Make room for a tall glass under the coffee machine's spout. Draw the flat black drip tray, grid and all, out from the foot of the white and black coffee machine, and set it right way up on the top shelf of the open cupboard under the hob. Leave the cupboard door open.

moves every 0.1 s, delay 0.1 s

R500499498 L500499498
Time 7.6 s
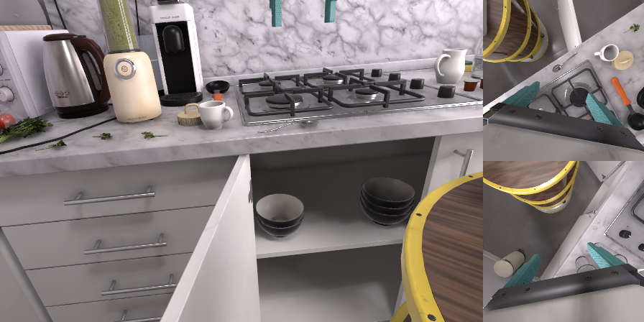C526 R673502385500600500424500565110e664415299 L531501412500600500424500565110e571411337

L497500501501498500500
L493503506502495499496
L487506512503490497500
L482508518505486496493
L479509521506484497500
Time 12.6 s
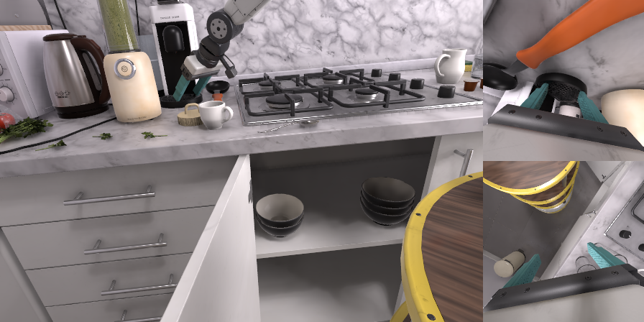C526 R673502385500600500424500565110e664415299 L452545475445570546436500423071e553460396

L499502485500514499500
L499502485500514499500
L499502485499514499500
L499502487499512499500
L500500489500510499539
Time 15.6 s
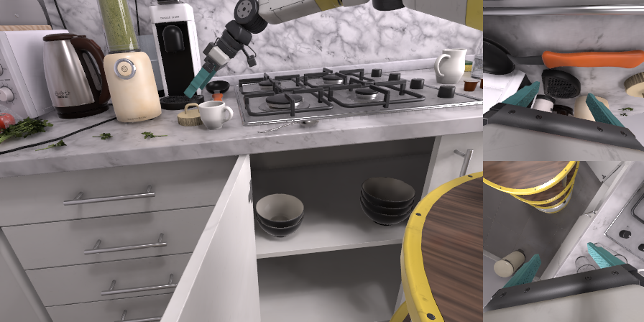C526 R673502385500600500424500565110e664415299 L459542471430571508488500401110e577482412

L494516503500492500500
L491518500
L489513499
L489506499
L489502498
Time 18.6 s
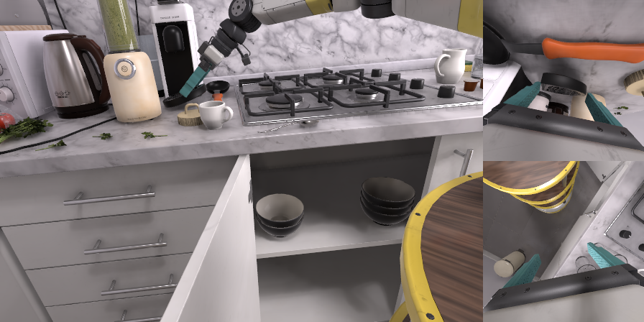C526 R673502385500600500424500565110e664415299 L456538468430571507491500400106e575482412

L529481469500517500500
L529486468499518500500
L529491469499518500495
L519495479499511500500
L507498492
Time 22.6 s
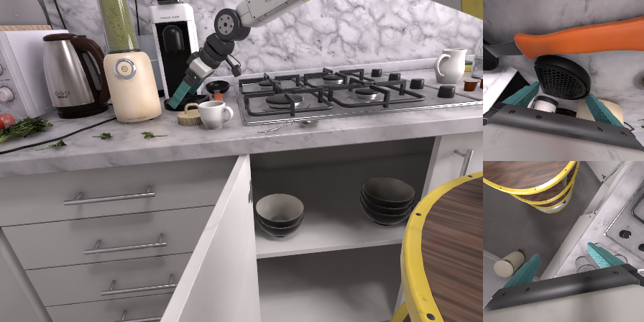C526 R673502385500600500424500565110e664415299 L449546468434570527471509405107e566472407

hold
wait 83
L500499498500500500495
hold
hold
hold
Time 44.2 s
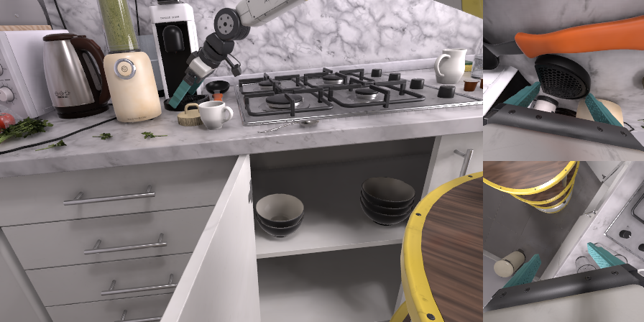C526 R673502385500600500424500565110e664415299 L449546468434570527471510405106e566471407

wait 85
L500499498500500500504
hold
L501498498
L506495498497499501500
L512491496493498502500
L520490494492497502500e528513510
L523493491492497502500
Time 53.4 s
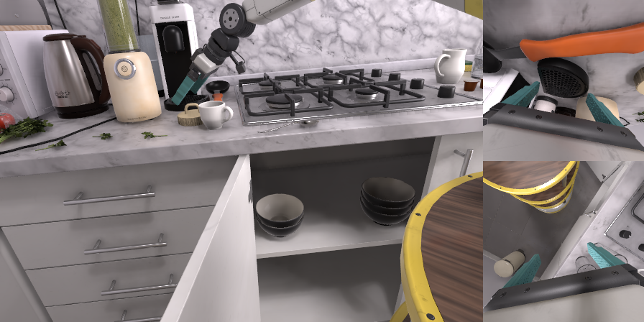C526 R673502385500600500424500565110e664415299 L453544467433571521473503404110e570473408

L521496492494498502500
L515499493496498501500
L508501495
L503503497
L500503498
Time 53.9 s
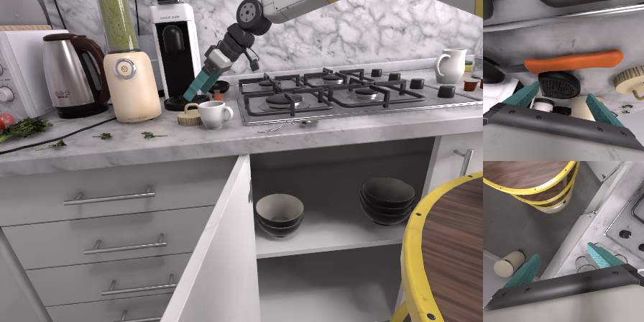C526 R673502385500600500424500565110e664415299 L461543464431571514476495403110e582475410

hold
hold
L500500497
L500500496
L500500495
L499500495
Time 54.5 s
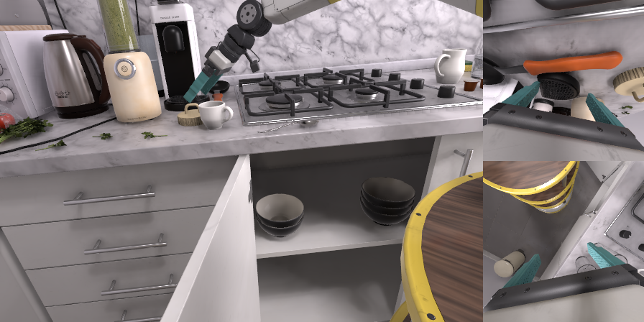C526 R673502385500600500424500565110e664415299 L461544464431571514476495403110e582475410

hold
hold
hold
L499500498
L498500498
L498500499
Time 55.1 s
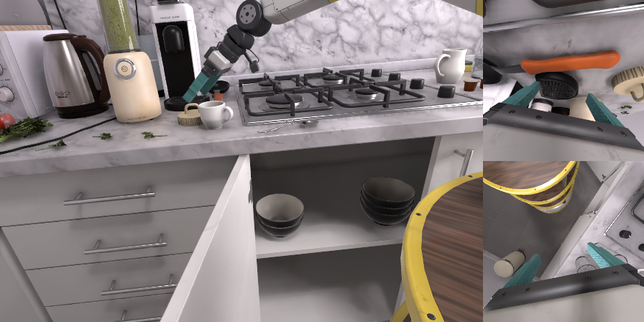C526 R673502385500600500424500565110e664415299 L461544463431571514476495403110e582475410

L498500499
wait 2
L500500499
hold
L500500499499500500495
L501497498
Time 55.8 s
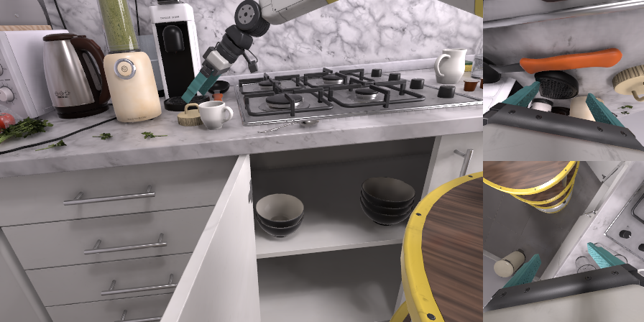C526 R673502385500600500424500565110e664415299 L460544463431571514476495403110e581475410

L503495497
L507495493501500500495
L510497489
L510499488501500500495
L509500491501500500500
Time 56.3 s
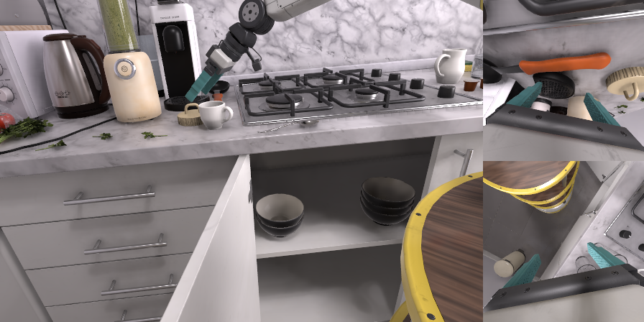C526 R673502385500600500424500565110e664415299 L463543460431571514476496403095e584472409

L505502494501499500495
L503503497
L501503498500500500495
L500502498
L498501499500500500495
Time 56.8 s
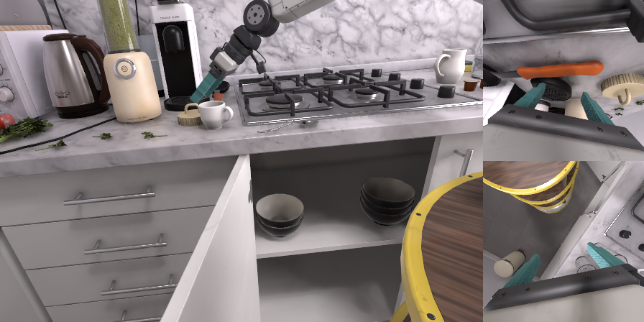C526 R673502385500600500424500565110e664415299 L465544459431571515476497403085e587470409

L498500499
L498499499
L498499499
hold
hold
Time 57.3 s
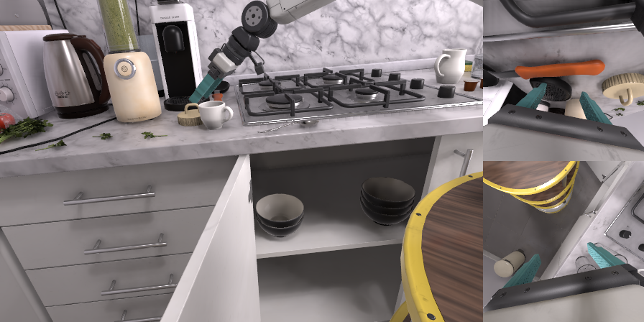C526 R673502385500600500424500565110e664415299 L464545459431571514476497403080e585471409

hold
L500493503502499499530
L500488508504497499500
L499490512503494500500
L498497515501491500500
L498501514500492500500
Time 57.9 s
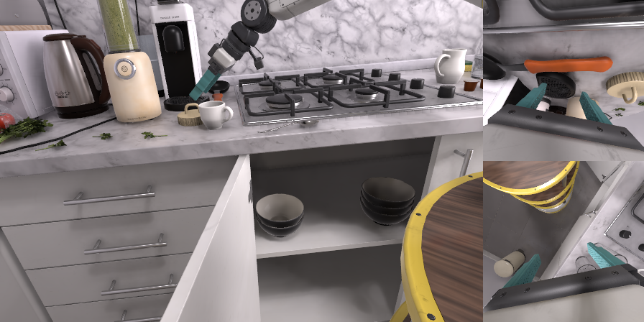C526 R673502384500600500424500565110e664415299 L464541462430571514481500402084e585473410

L498501509500494500500
L499499504500497500500
hold
hold
hold
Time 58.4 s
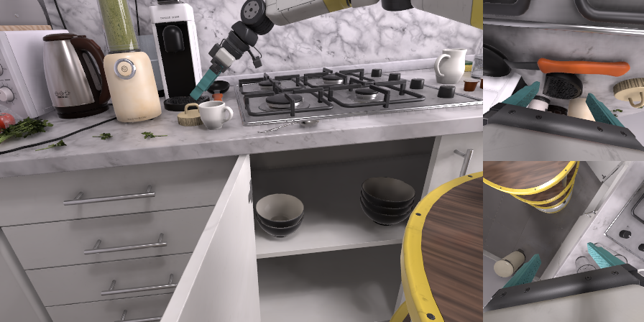C526 R673502385500600500424500565110e664415299 L463542467430571507491500400110e582482412

L499506499
L498513499
L495516499
L493514500
L491509499
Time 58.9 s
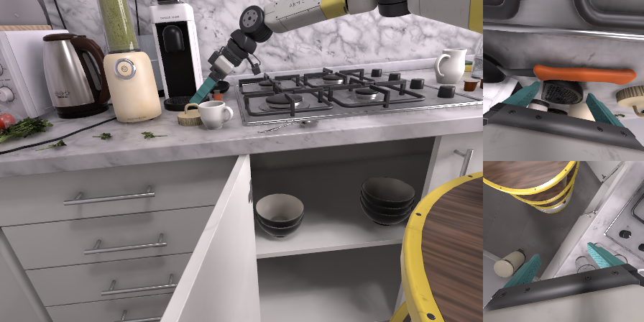C526 R673502385500600500424500565110e664415299 L462548468430571507490500400110e581485413

L490504499
L491501500
L492499499
L495498499
hold
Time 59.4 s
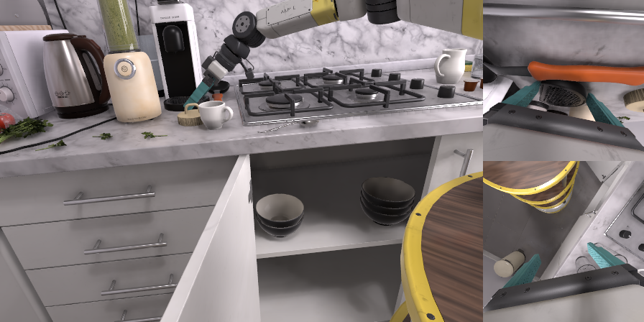C526 R673502385500600500424500565110e664415299 L457550468430571507490500400110e576488413

L500499498
L500499498500499500495
hold
hold
hold
hold
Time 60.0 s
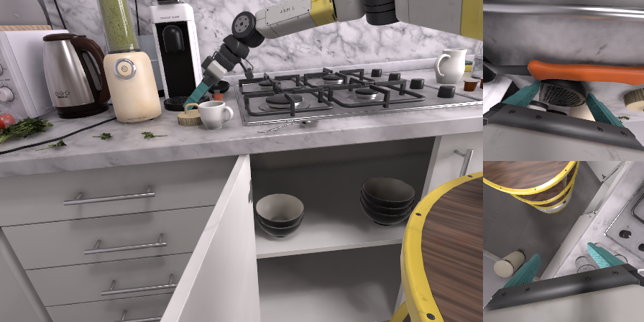C526 R673502385500600500424500565110e664415299 L457550468430571506491500400110e575488413

L500499499500501500495
Le501505501
L500499498501500500495
hold
hold
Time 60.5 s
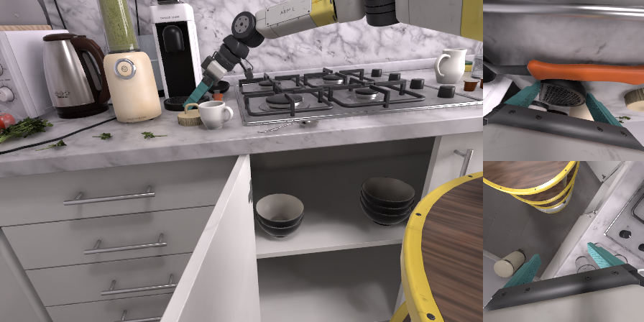C526 R673502385500600500424500565110e664415299 L456550468430571507491500400105e576489413

L500492499
L500486499
L499488499
L500495498
hold
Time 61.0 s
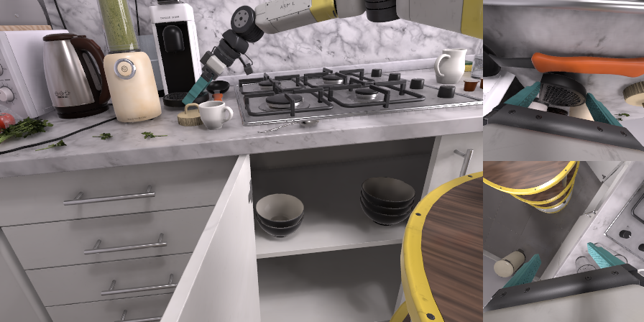C526 R673502385500600500424500565110e664415299 L456547468430571507491500400105e575487413

hold
L502489497
L505478495500502500500
L513467488500506500500
L521464480500510500500
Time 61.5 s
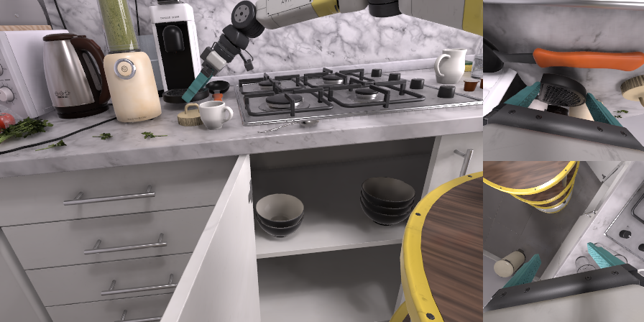C526 R673502385500600500424500565110e664415299 L457542467430571508490500401105e577483412

L528469474500514500500
L531478470500517500500
L532486468500518500500
L532492468499518500500
L532496470499518500500
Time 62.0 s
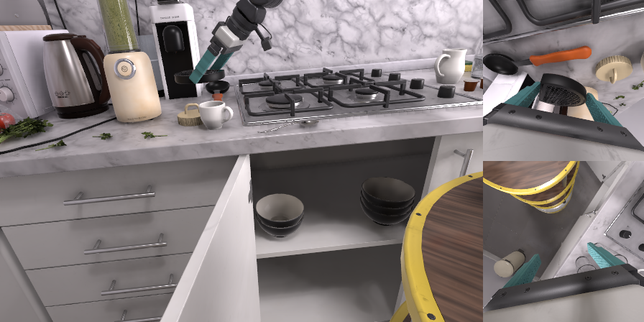C526 R673502385500600500424500565110e664415299 L472529454434570527463501407105e588447396

L531498471499518499500
L529499473500517499500
L527499476500516499500
L525498479500515500500
L523499481500514500500
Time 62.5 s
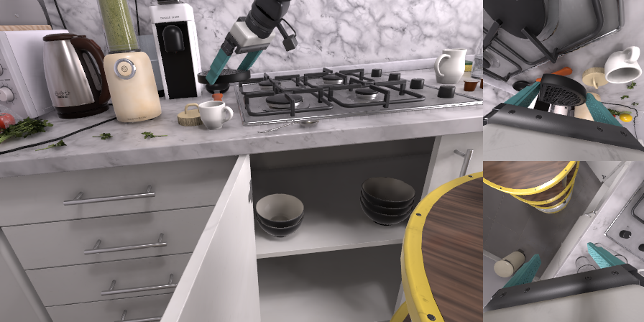C526 R673502384500600500424500565110e664415299 L488528439446571546435500424105e570420362

L522500483501514499500e484491466
L521500484501513499500
L520500483500513499500
L517500482500513500500
L515499481500513500500
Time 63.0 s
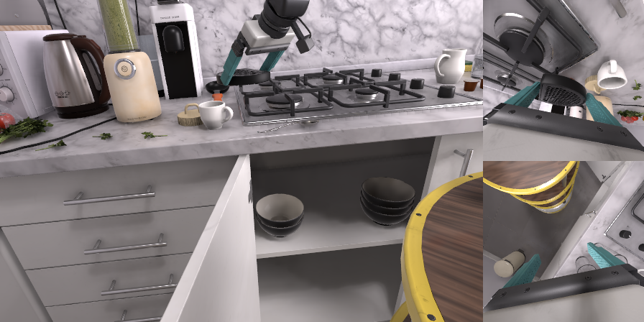C526 R673502385500600500424500565110e664415299 L500528430460571558418500443105e563414343

L514500480500514500500
L513499478500514500500
L513499472500516499500
L513497466500518499500
L512498463500519500500
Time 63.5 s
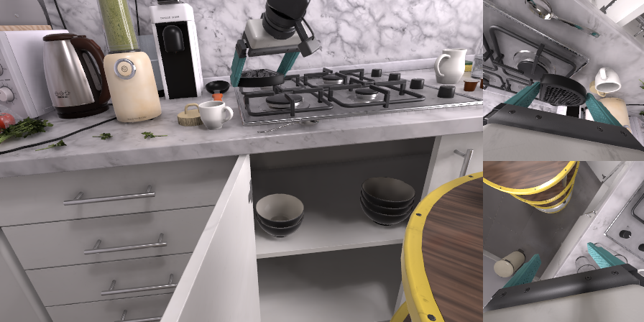C526 R673502385500600500424500565110e664415299 L507528419476570567406500467105e565412335

L511498462500519500500
L511500461499519500500
L511501460500519500500
L511503459500519500500
L510506459500519500500
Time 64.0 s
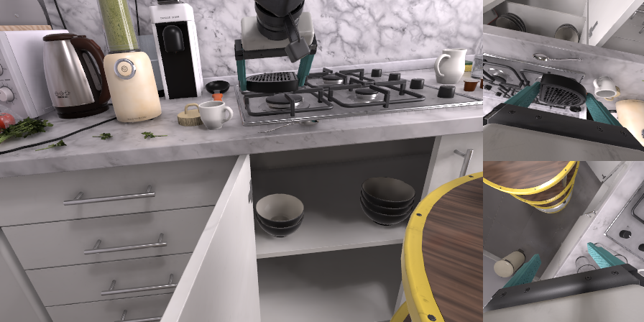C526 R673502385500600500424500565110e664415299 L514528399501571571400500502105e565411331

L510509462500518500500e481506504
L510512465500517500500
L509512473500514501500
L505509480500509501500
L503505489500505500500
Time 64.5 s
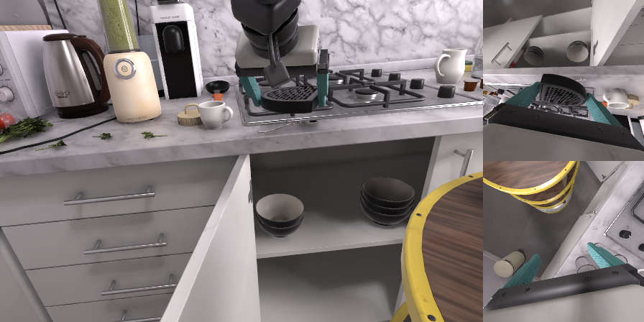C526 R673502385500600500424500565110e664415299 L520533380523571567405500533105e556414332

hold
hold
hold
hold
hold
L504504492501504500500
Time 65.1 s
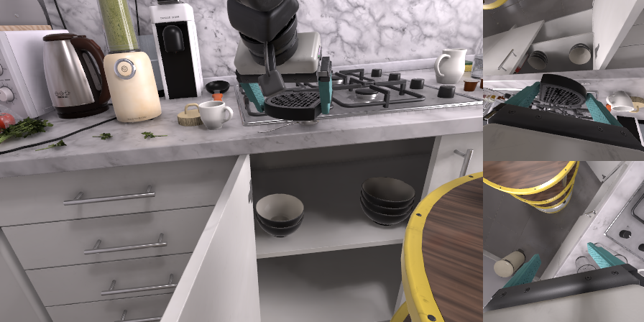C526 R673502385500600500424500565110e664415299 L521534377526571565407500537105e554415333

L509510484501508500500
L514519477500512500500
L518529473500516500500
L521538475500517500500
L522544478500517500500
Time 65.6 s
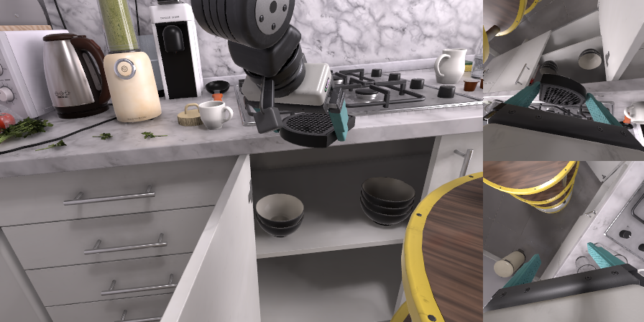C526 R673502385500600500424500565110e664415299 L528545367539570559417500555105e545419334

L522548484500515500500
L521550489499513500500
L520550494499511500500
L519550497500509500500
L519550502500506501500
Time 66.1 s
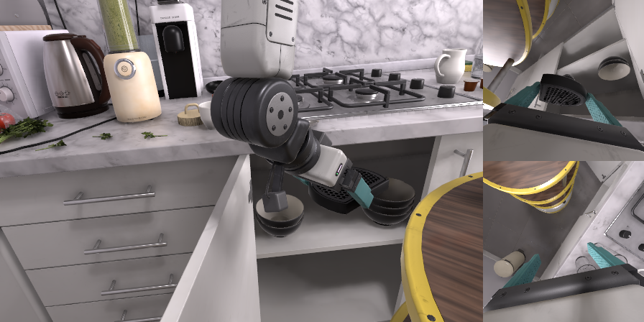C526 R673502385500600500424500565110e664415299 L539572362553570547433500574105e522437341

L519549506500503501500
L519548509
L518548512500499500500
L518546516500496500500
L518545520500493501500
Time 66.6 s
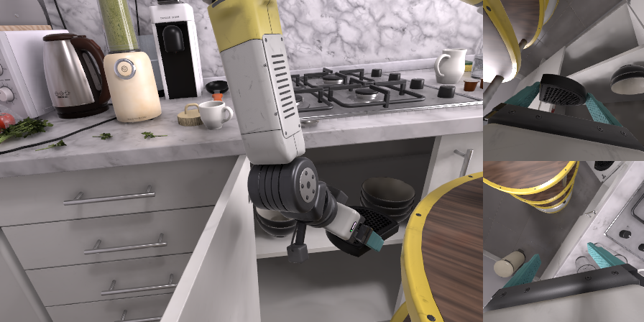C526 R673502385500600500424500565110e664415299 L550600367555570546436500577105e505463348

L518543524500491501500
L517541527500489500500
L516539531500486500500
L514537535500484500500
L512533540500483501500
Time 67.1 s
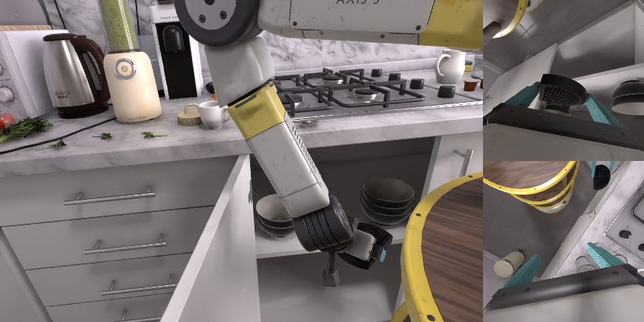C526 R673502385500600500424500565110e664415299 L559623382544570556421501562105e497492352

L509529544500483501500
L506524545500483500500
L502519543500483500500e513528523
L500511534501486501500e511519518
L499505524501491501500e508510513
